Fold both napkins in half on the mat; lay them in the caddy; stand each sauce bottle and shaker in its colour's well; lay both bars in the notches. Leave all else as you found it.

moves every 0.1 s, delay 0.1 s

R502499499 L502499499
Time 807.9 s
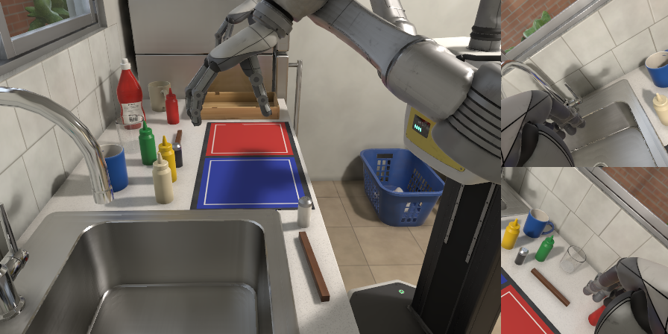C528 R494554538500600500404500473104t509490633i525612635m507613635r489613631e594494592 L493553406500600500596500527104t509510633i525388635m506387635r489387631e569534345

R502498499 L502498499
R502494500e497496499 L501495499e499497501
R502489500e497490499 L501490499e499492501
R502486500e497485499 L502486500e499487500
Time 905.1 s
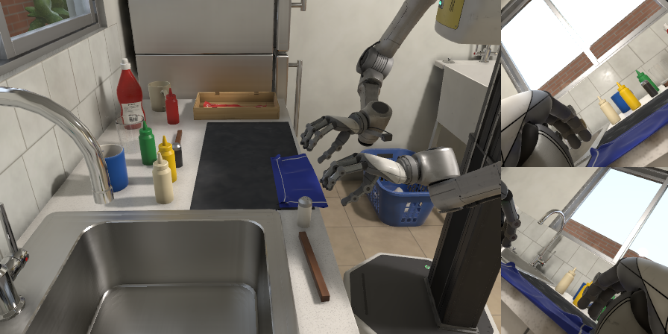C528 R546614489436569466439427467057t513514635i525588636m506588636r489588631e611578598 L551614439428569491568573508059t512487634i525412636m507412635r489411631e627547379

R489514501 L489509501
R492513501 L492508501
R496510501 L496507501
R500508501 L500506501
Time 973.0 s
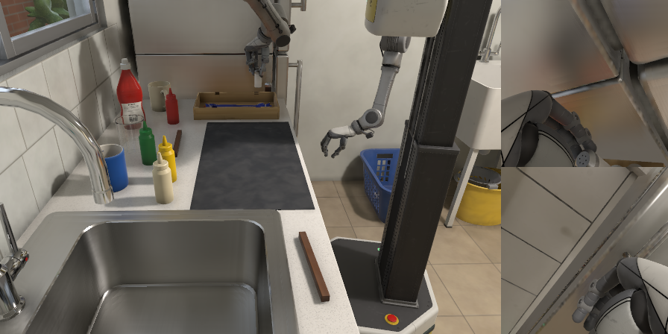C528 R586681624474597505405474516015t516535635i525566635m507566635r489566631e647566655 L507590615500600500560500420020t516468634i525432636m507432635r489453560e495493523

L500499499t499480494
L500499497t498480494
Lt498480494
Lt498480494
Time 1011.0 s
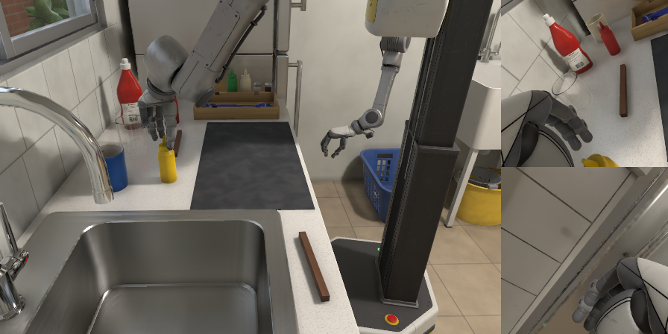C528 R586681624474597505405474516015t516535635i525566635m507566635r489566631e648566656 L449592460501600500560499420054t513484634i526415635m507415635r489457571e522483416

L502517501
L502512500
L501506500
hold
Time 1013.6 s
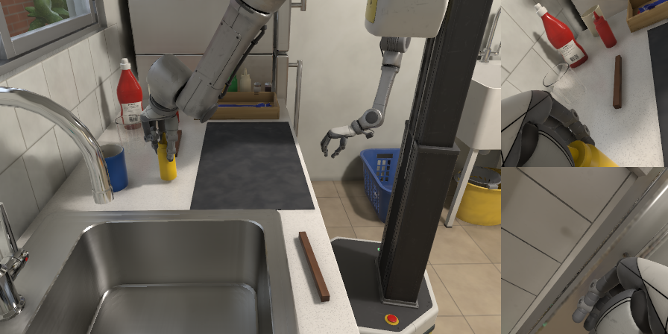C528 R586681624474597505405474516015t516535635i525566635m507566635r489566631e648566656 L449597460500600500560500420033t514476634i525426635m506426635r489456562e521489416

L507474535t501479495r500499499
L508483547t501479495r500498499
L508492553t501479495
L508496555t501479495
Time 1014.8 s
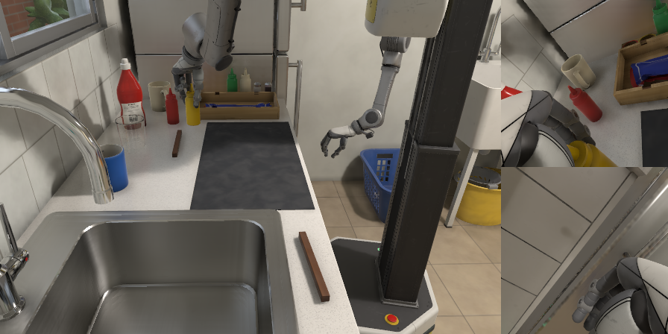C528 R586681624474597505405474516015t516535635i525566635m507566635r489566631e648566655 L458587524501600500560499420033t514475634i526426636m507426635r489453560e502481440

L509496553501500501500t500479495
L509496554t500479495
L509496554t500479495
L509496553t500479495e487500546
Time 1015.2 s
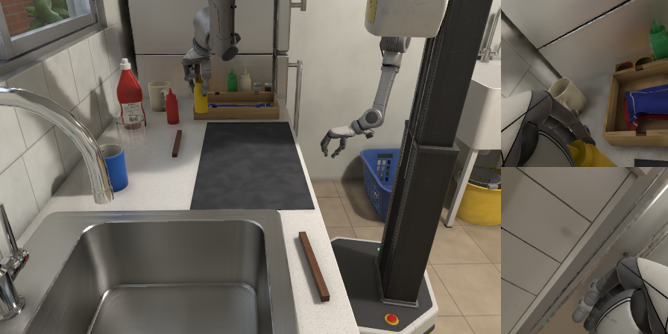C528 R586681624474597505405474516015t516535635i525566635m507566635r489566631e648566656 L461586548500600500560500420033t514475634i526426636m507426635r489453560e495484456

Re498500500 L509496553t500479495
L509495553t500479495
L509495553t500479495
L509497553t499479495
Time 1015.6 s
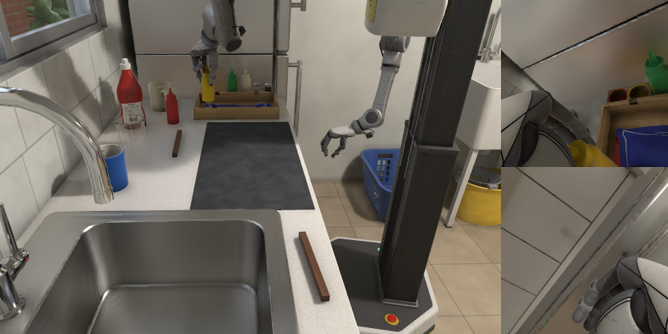C528 R586681624474597505405474516015t516535635i525566635m507566635r489566631e647566656 L464585572500600500560500420033t514475634i526426636m507426635r489453560e489483476

L509496552t499479495e500500550
L509496553t499479495
L509496552t499479495
L508496550t499479495
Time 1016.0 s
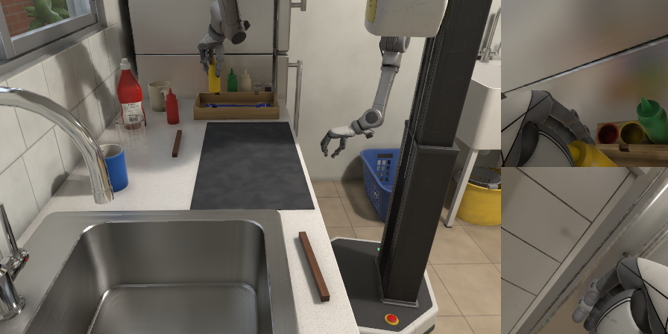C528 R586681624474597505405474516015t516535635i525566635m507566635r489566631e647566656 L467584596501600500560500420033t514476634i526426636m507426635r489453560e489484499

L507497546t499479495e511501547
L506503531t499479495i499511497
L504509515t499479495
L501507504t499479495
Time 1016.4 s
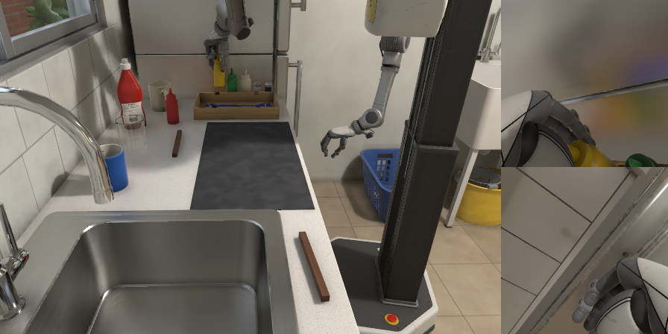C528 R586681624474597504405474516015t516535635i525566635m507566635r489566631e647566656 L470585613500600500560500420033t514476634i526426636m507426635r489453560e493485517

L500502499t499479494
Lt499479494
Lt499479494
Lt499479495
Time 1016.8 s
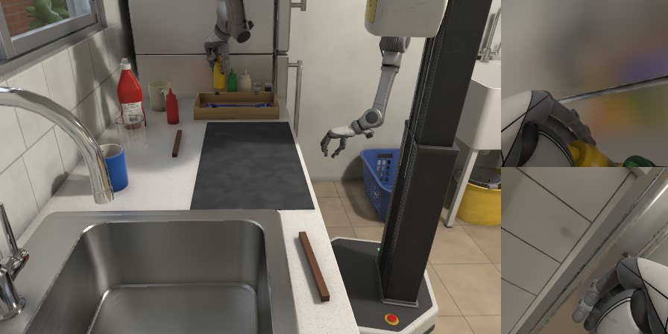C528 R586681624474597505405474516015t516535635i525566635m507566635r489566631e647566656 L470587614500600500560500420033t514476634i526427636m507426635r489453560e493488519

Lt499479495
Lt499479495
L500499497t499479495
Lt499479495
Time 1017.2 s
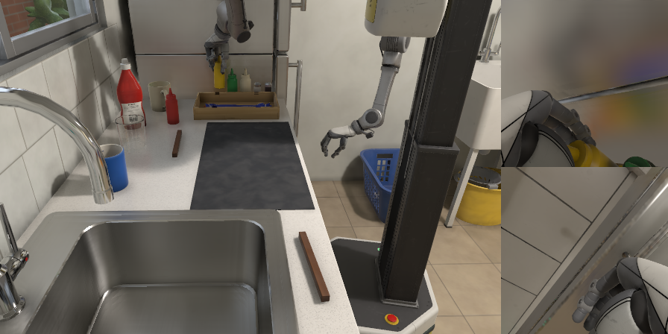C528 R586681624474597505405474516015t516535635i525566635m507566635r489566631e647566656 L470587614500600500560500420033t514476634i526427636m507426635r489453560e493488519

L501498498t499479495
Lt499479495
Lt499479495
L501503499t499479495
L500509501501500500500t499479495
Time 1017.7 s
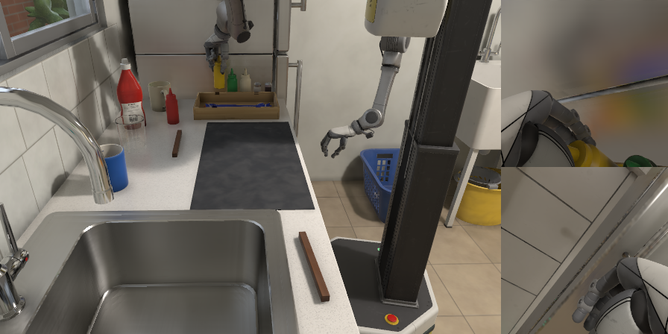C528 R586681624474597505405474516015t516535635i525566635m507566635r489566631e647566656 L469587614500600500560500420033t514476634i526427636m507426635r489453560e493488518

L500513501t499479495
L501513500501500500500t499479494
L501512499t499479494
L502512499t499479495
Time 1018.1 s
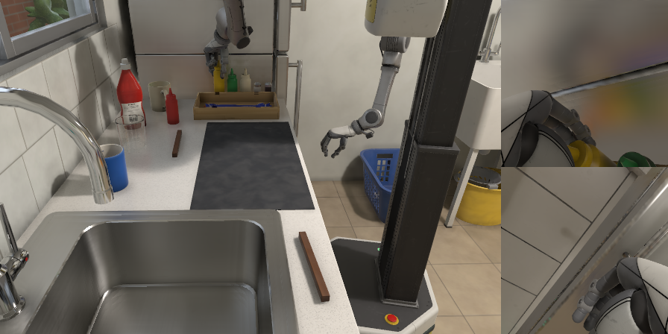C528 R586681624474597505405474516015t516535635i525566635m507566635r489566631e647566656 L469592614500600501560501420033t514476634i526427636m507426635r489453560e493493518

L501512499t499479495
L501513499t499479495
L501509498t499479495
L501504498t499479495
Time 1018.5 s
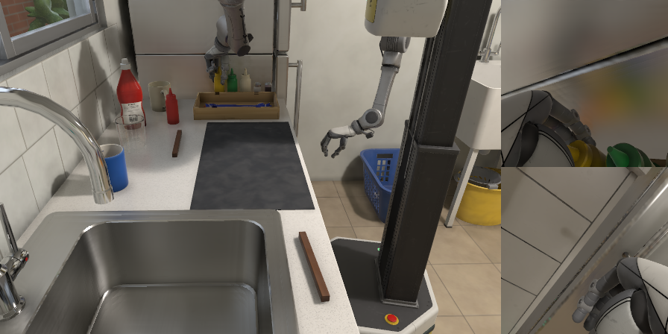C528 R586681624474597505405474516015t516535635i525566635m507566635r489566631e647566656 L469598615500600501560501420033t514476634i526427636m507426635r489453560e494500519

Lt499479495
Lt499479495
Lt499479495
Lt499489498i499505499m500505499
Lt500501500i500501500m500501500
Li500499500m500499500
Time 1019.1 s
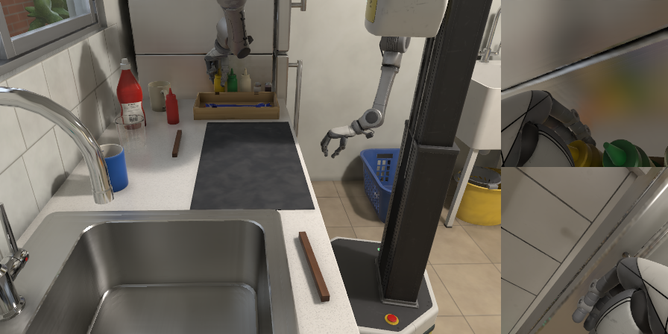C528 R586681624474597505405474516015t516535635i525566635m507566635r489566631e647566656 L469599614500600502560501420036t514477634i527426636m507425636r489453560e494501519

hold
Lt500500499i500499500m500499500
Lt500501500i500499500m500499500
Lt499505500i500495500m500495500
Lt499507500i499490499m500491499r500502505
Lt499505501i499492500m500493500
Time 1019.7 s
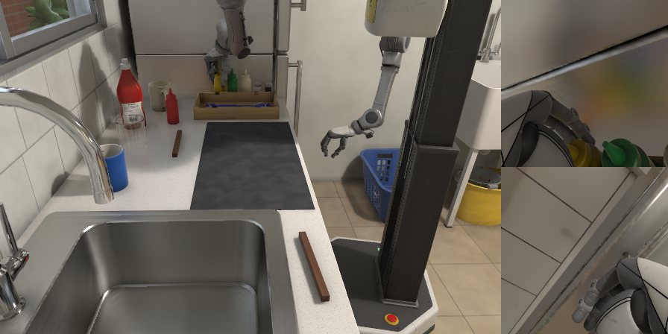C528 R586681624474597505405474516015t516535635i525566635m507566635r489566631e647566656 L469599614500600502560501420043t513481634i527421636m507421636r489453560e494501519

Lt500501500r500501506
Lt500499500r500501506
Lr500501505
Lr500501504
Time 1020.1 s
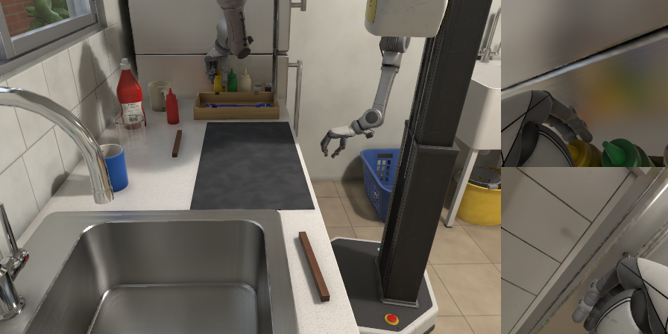C528 R586681624474597505405474516015t516535635i525566635m507566635r489566631e647566656 L469599614500600502560501420052t513483634i526415636m507415636r489456569e494501519

hold
hold
L501488499e500487502
L501476498e498477501
L499465495e497466497
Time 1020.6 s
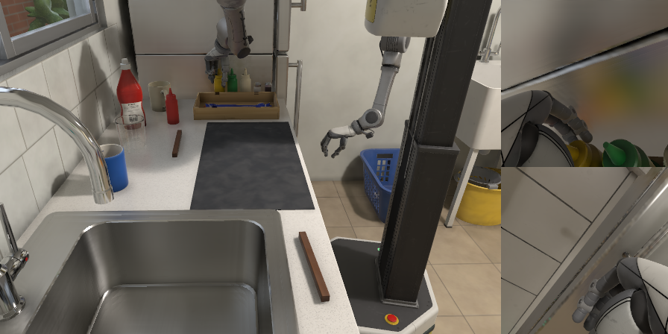C528 R586681624474597505405474516015t516535635i525566635m507566635r489566631e647566655 L469597614500600502560501420052t513483634i526415636m507415636r489456571e494499519

L496460490t500501500i500499500m500499500
L488465478
L481476466
L476488458
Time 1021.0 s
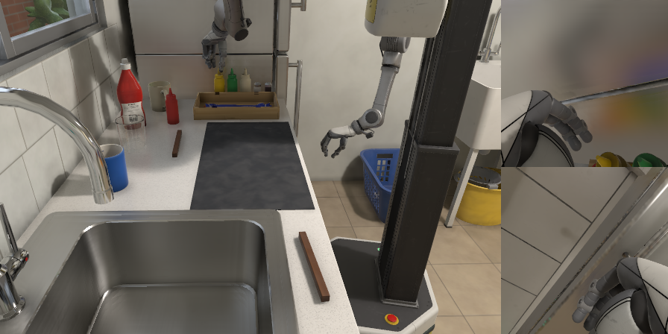C528 R586681624474597505405474516015t516535635i525566635m507566635r489566631e648566656 L467582610499600502560502420053t513484634i526414636m507415636r489456571e492485513

L474496456e495489471
L475498456e497489473
L475498457499500500500e498491471
L475498457
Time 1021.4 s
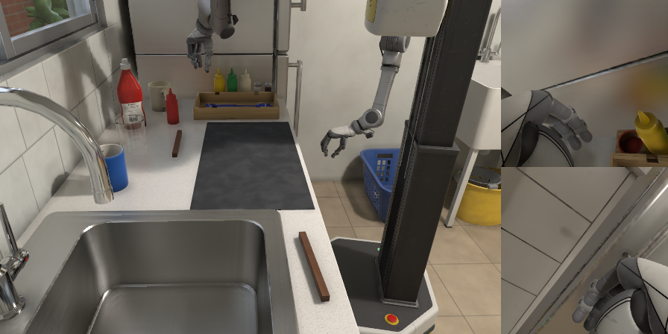C528 R586681624474597505405474516015t516535635i525566635m507566635r489566631e647566656 L455579592500600502560502420053t513484634i526414636m507415636r489456571e489479499

L475498456
L475499455
L475499456
L476498459499500500500
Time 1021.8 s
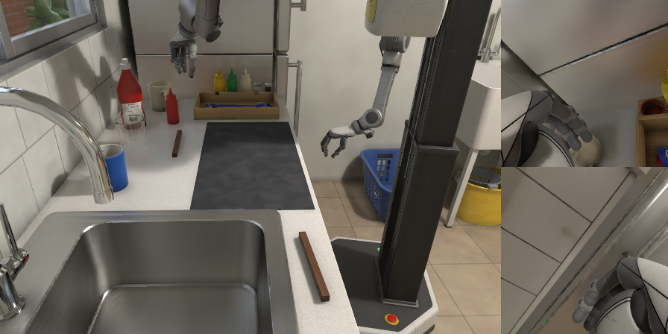C528 R586681624474597505405474516015t516535635i525566635m507566635r489566631e647566656 L444579573500600501560501420053t513484634i526414636m507415636r489456571e489478486

L479499463
L486503474
L493507485
L497506493
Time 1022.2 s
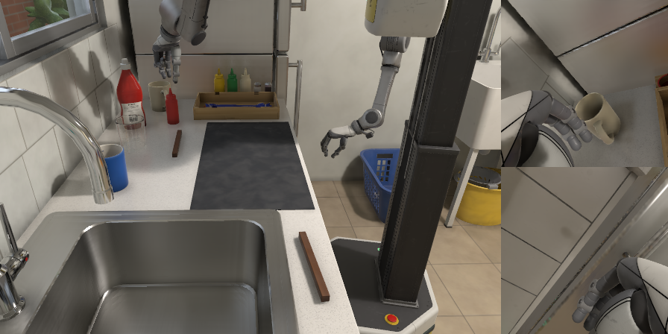C528 R586681624474597505405474516015t516535635i525566635m507566635r489566631e647566656 L435579557500600501560501420053t513484634i526414636m507415636r489456571e490476479

hold
hold
hold
hold
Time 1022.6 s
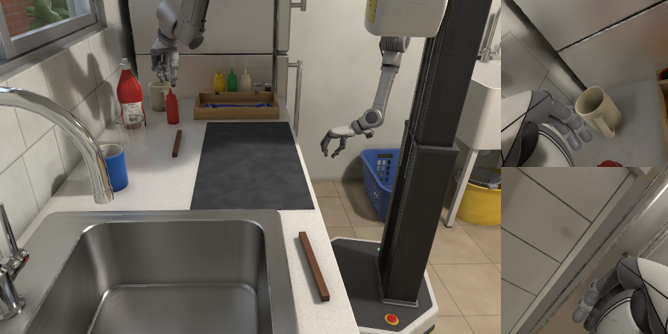C528 R586681624474597505405474516015t516535635i525566635m507566635r489566631e647566656 L434581556500600500560500420053t513484634i526414636m507415636r489456571e490477478

L501507500
L501517501
L501526501
L501529501
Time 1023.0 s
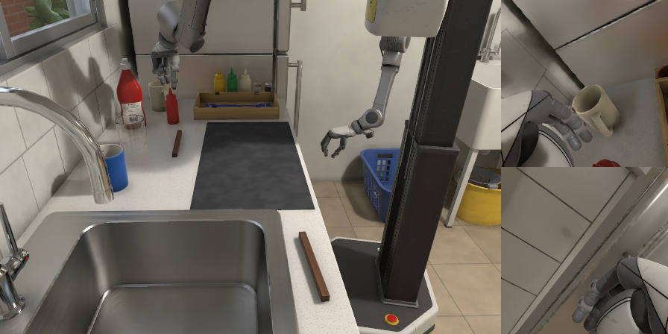C528 R586681624474597505405474516015t516535635i525566635m507566635r489566631e647566656 L434585556500600500560500420053t513484634i526414636m507415636r489456571e489481479

L501528500
L501523499
L501517499
L501512498
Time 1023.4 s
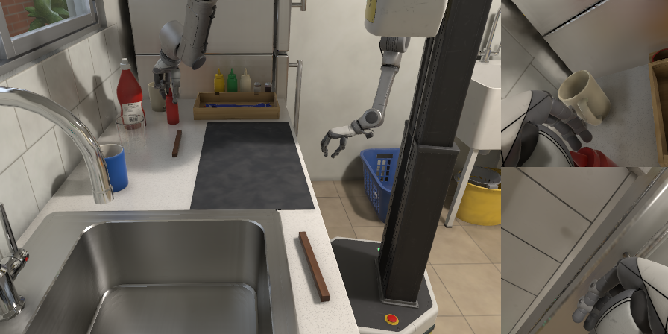C528 R586681624474597505405474516015t516535635i525566635m507566635r489566631e647566656 L434597557500600500560500420053t513484634i526414636m507415636r489456571e489493479

L502506499
hold
L501499499
Lt500498500i500502500m500502500
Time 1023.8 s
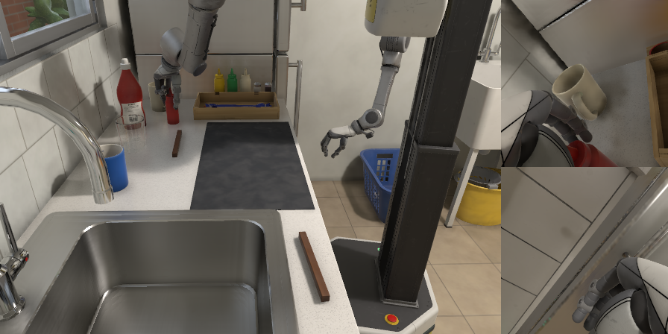C528 R586681624474597505405474516015t516535635i525566635m507566635r489566631e647566656 L434601557500600500560500420053t513484634i526414636m507415636r489456571e489496479

Lt501495500i500505500m500505500
Li500505500m500505500
Lt501496500i500506500m500505500
Lt501496500i500506500m500505500
Li500506500m500505500
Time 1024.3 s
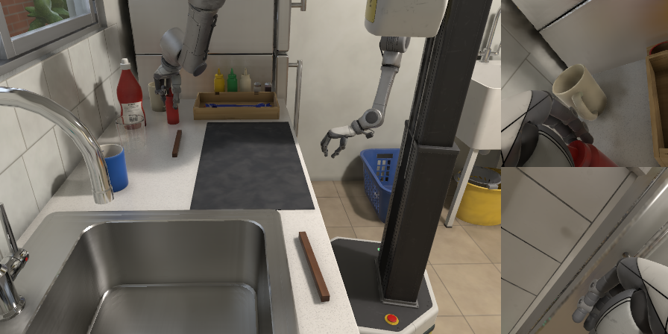C528 R586681624474597505405474516015t516535635i525566635m507566635r489566631e647566656 L434601557500600500560500420043t514479634i526420636m507420636r489456571e489496479

Lt501497501i500506500m500505500
Lt500501500i500507499m500506499
Lt500493499i499504499m500503499r500500499
Lt501483496i499506498m500505498r500500497
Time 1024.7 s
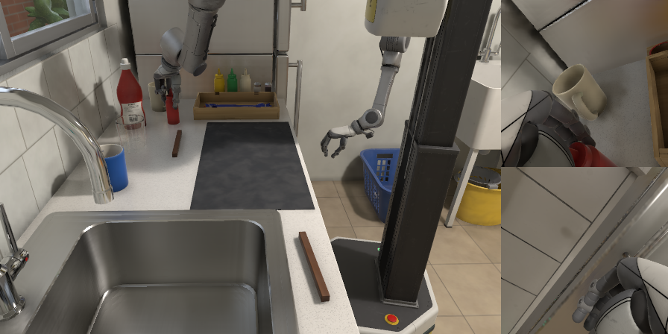C528 R586681624474597505405474516015t516535635i525566635m507566635r489566631e647566656 L434600557500600500560500420036t514478635i526427636m507426636r489456571e489496479

Lt502475494i499508498m500507497
Lt502478495m500508497r500500497
Lt502478494i498512497m499511496r500500497
Lt502479495r500500497
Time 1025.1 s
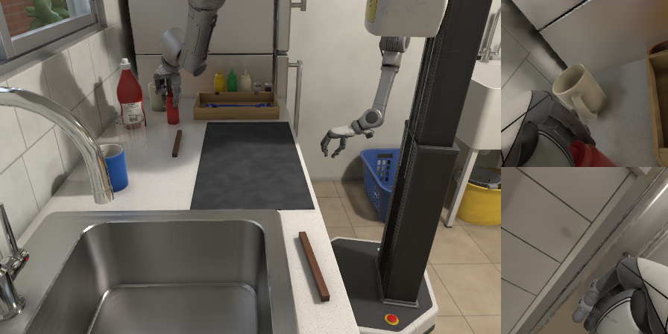C528 R586681624474597505405474516015t516535635i525566635m507566635r489566631e647566656 L434601557500600500560500420033t514475634i526426636m507425635r489456568e489496479

Lt502479495r500500497
L501497499t502478495r500499497
L501488499t502478495r500499497
L502478501t502478495r500499497
